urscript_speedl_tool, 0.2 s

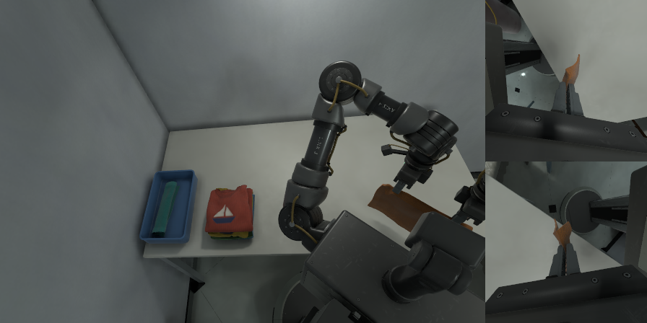R 499 799 276, -12 98 -13, -66 -18 -73, 4. L 377 799 387, -12 98 -13, 67 17 73, 4. Base. Camera 1074, -12 83 55, 99 14 0

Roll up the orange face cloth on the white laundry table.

speedl(in_tool([-0.004, 0.001, -0.004, 0.00, 0.00, 0.00]), a=5) # right
rq_move(252) # right
speedl(in_tool([0.003, -0.001, 0.001, 0.00, 0.00, 0.00]), a=5) # left
rq_move(252) # left
set_base([0.000, 0.000, 0.55])
